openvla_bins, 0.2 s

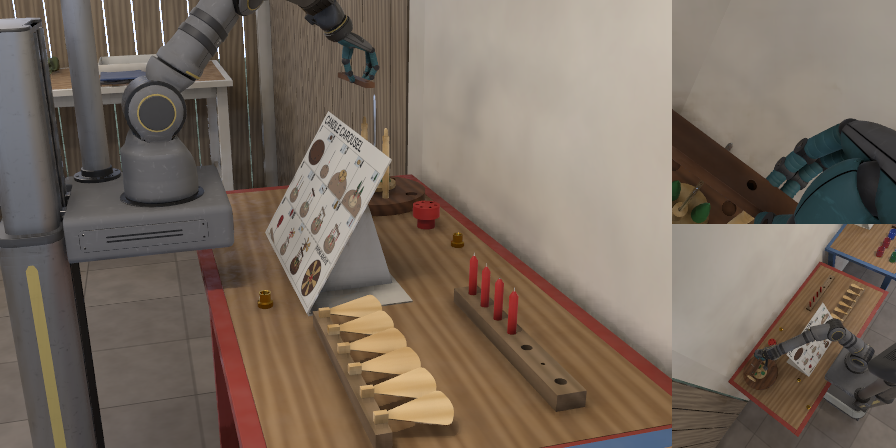R 50 -333 1762, -3 88 47, 96 -11 27, 17, tips 12 27 104, 19 56 105, 5 57 105. Base. Camera 594, -2 -94 -34

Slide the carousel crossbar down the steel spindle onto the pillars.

147 123 148 131 126 127 7 128 128 128 128 128 128 128 128 128 128 128 128
